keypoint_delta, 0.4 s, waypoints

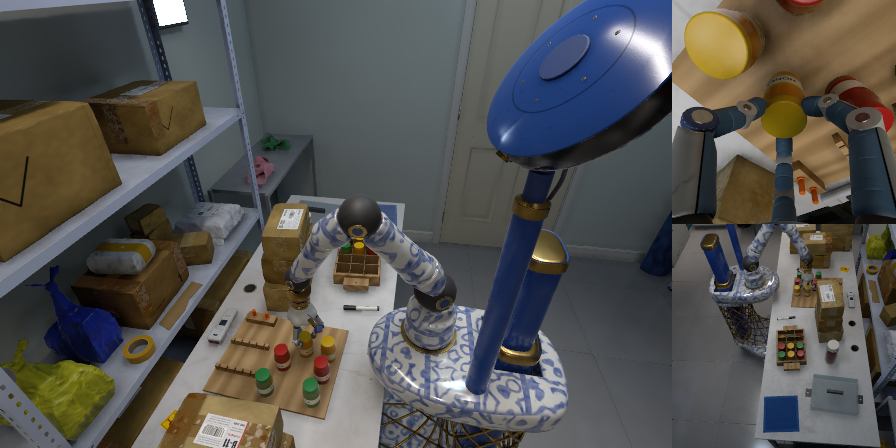R -133 948 770, 0 100 0, -99 0 -14, 37, tips 0 -26 146, 23 13 146, -23 13 146. Base. Camera 1041, -2 56 83, 100 3 0

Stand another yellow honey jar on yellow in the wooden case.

R510449520485500498514500502t500516494i481489491m519488490 B500500500
